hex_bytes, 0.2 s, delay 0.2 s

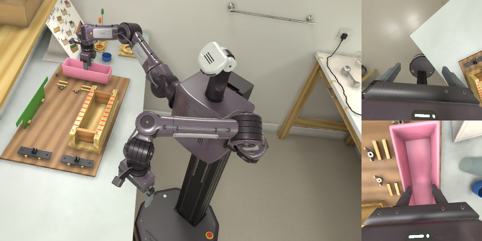R -321 1196 1567, 0 100 0, 12 0 99, 53. L 13 953 629, 0 100 0, -75 0 66, 110. Base. Camera 1280, 12 69 71, 99 -17 0

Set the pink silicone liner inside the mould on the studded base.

7696B86497FE7FB98B6AA8007FB800800800800000800800800
